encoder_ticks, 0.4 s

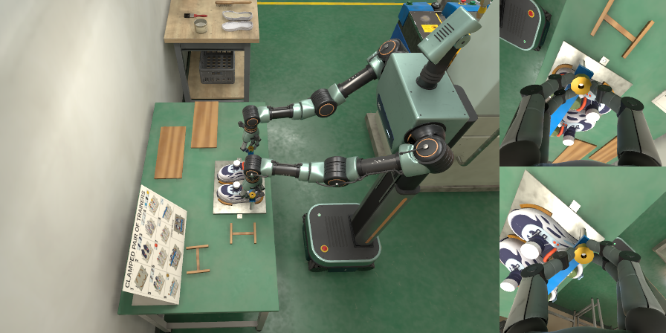R joints 45 -11 45 -8 -91 145, 634 -133 1015, 0 0 -100, -74 -67 0, 17, tips 0 -18 145, 12 13 146, -12 19 146. L joints 46 -11 44 -8 -90 -144, 636 123 1015, 0 0 -100, 89 46 0, 17, tips 0 18 145, 12 -19 146, -12 -14 146. Torso joints 928. Base. Camera 689 819 2323, -3 -54 -84, -100 3 2
2564,1925,2561,1959,1014,3702,17,0,-18,145,12,13,146,-12,19,146,2570,1918,2548,1960,1024,408,17,0,18,145,12,-19,146,-12,-14,146,928,0,0,2048

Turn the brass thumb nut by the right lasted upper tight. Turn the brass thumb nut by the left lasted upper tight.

2559,1922,2570,1957,1010,3709,13,0,-18,145,12,13,146,-12,19,146,2563,1917,2560,1959,1016,399,14,0,19,145,12,-19,146,-12,-14,146,928,0,0,2048
